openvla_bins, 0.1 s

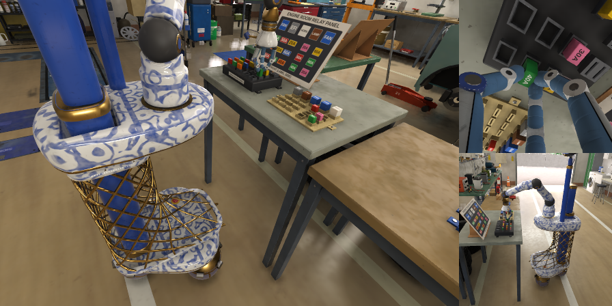R 144 -373 970, -7 77 63, 84 -29 45, 7, tips 0 -23 146, 5 3 146, -5 3 146. Base. Camera 1254, 7 -77 -63

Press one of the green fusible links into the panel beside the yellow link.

128 131 130 128 128 128 53 128 128 128 128 128 128 128 128 128 128 128 128
